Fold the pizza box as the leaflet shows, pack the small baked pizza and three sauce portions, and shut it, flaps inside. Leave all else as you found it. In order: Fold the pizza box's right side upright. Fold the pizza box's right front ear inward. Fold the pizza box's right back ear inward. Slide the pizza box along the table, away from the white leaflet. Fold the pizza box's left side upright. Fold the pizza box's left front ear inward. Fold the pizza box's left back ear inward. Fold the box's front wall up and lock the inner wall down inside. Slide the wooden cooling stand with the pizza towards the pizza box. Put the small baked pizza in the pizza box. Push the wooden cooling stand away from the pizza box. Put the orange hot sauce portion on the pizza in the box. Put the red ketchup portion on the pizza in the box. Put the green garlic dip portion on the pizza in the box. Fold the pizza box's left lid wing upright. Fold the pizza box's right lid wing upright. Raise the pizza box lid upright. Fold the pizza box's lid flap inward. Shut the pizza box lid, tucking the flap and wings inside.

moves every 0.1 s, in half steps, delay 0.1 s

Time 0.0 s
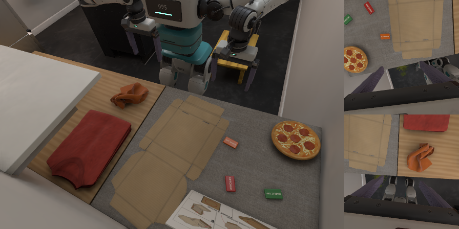C554 R452634438500600500414500551128e393579482 L540642390500600500414500550128e595574441

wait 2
R506500501500502498500
R514502503501504494500
R522504503501506488500e495498505
R530504505502508484500e492496508
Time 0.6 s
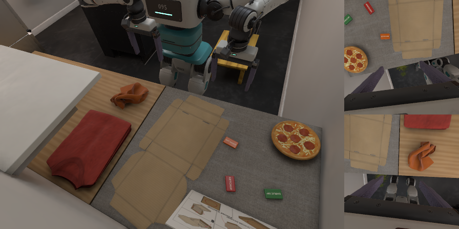C554 R454634438503600500415502552128e393579482 L540642390500600500414500550128e595574441

R537500507503512480500e492498506
R548498508504516474500e488500507
R553496509505520470500e485500511
R559492511508524467500e485502511
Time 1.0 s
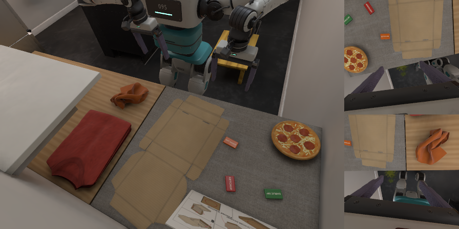C554 R464634440520598502422515561128e391579483 L540642390500600500414500550128e595574441

R566484510511526464500e484500513
R570476507514530458500e484500513
R571466503517536455500e482502514
R570456499522540454500e480502516
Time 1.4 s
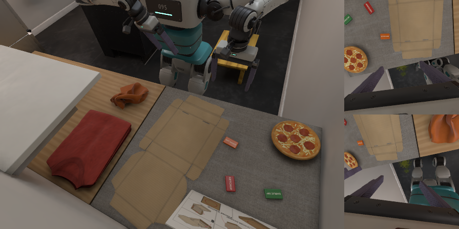C554 R479630442548588503445528579128e388579486 L540642390500600500414500550128e595574441

R568444492525544450500e479500517
R562436484530548448500e477504519
R550428471534552445500e476504521
R535422457537554443500e478502521
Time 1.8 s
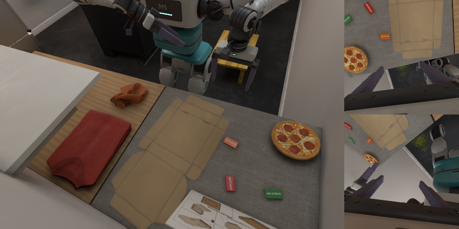C554 R493617439578563496487522597128e384578490 L540642390500600500414500550128e595574441

R520418443541558442500e478502523
R501420430546560441500e478504521
R477426420548562440500e475504525
R450436409550566440500
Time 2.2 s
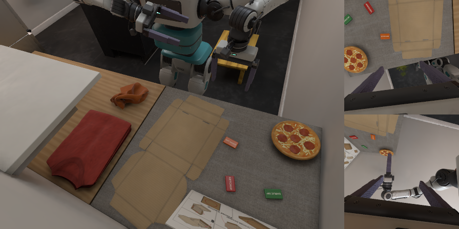C554 R496600426591530472534484593128e379578494 L540642390500600500414500550128e595574441

R427452404552568439500
R403470402555570435500
R378490402561572429500
R357510411569574422500
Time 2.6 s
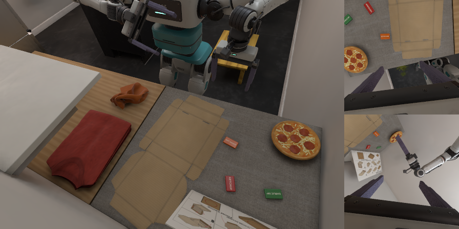C554 R478590404574509434551429548128e374579500 L540642390500600500414500550128e595574441

R349536427573574413500
R350558448574574409500
R359578471572570411500
R371592495567570414500e485514517
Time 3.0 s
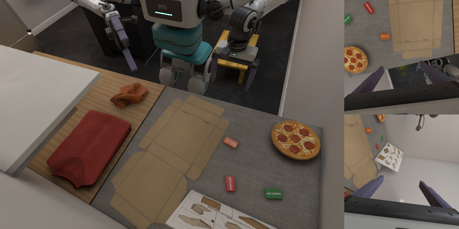C554 R445600390535518408497402479128e370581506 L540642390500600500414500550128e595574441

R386604519564570417500e488512516
R400610539561570422500e488510516
R416610557557570430500e490506516
R432606574555568437500
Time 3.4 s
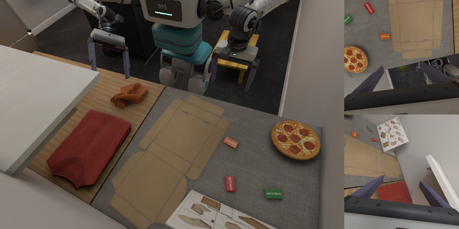C554 R420623395507550414427444462128e366585510 L540642390500600500414500550128e595574441

R446600584553564445500
R461590591551562451500
R474578597549558459500
R485564595546552466500e498498508
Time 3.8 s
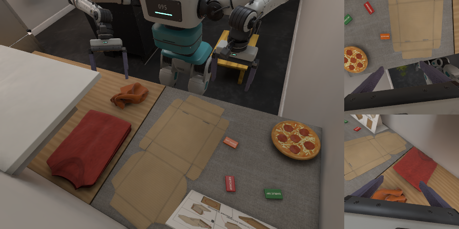C554 R409645415497579439401491493128e364588514 L540642390500600500414500550128e595574441

R491552593542548471500
R497540588539544477500
R503532579535536482500
R504524569531530485500
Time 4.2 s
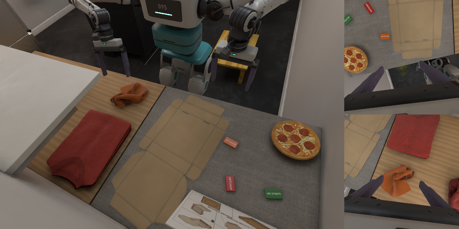C554 R407656435499595468405509529128e363588516 L540642390500600500414500550128e595574441

R504516559526526488500
R505510547520520493500
R504506534516514496500
R503504521509508496500
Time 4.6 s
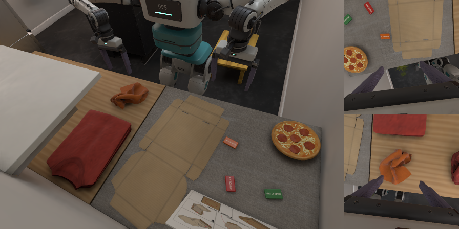C554 R408659448502599485413509548128e362589518 L540642390500600500414500550128e595574441

R500502508
R500500502502500500500
R500500500
hold
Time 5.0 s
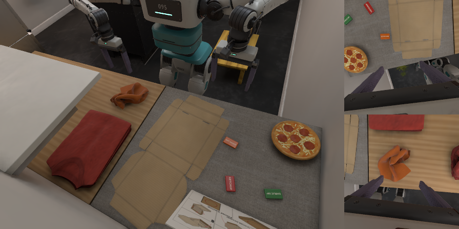C554 R409659450503599488414509550128e362589518 L540642390500600500414500550128e595574441

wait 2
L502502500500498500500
L502504500501496502500
L504508501500494506500
L506512501500492506500
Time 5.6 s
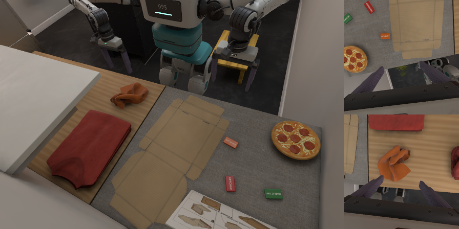C554 R409660449503599488414508550128e362589518 L540643390499600500413499549128e596575441

L503514503502488509500
L501518502503486511500
L499522504505486512500
L495526505505486512500
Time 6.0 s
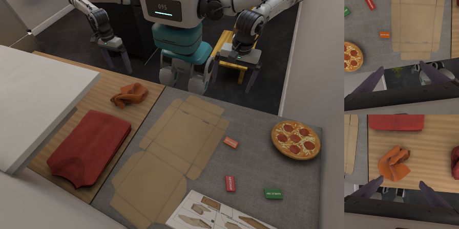C554 R409660449503599488414508550128e362589518 L541646391492600501409492541128e600581443

L486530507505486514500e516544502
L477532509506486516500e515556498
L467534508508488516500e510560492
L456534510510490517500e502560484
